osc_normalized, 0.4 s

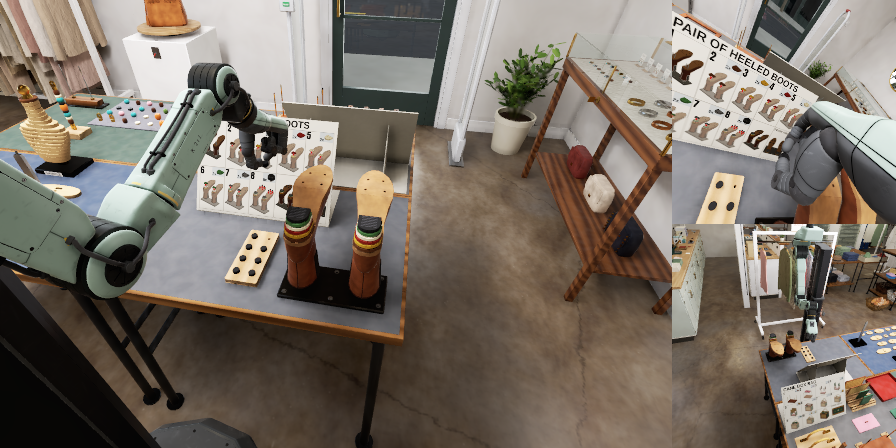R 69 607 253, 0 0 -100, 16 99 0, 4, tips 22 38 129, 24 69 131, 8 54 76, -13 51 67. Base. Camera 500 -42 714, -27 71 -65, 93 36 1

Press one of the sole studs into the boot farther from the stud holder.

[0.300, 0.080, 0.178, 0.000, 0.000, 0.000, 1.00, 0.000, 0.000, 0.000, 0.000, 0.000, 0.000, 0.000, 0.000, 0.000, 0.000, 0.000, 0.000, 0.000, 0.000, 0.000]
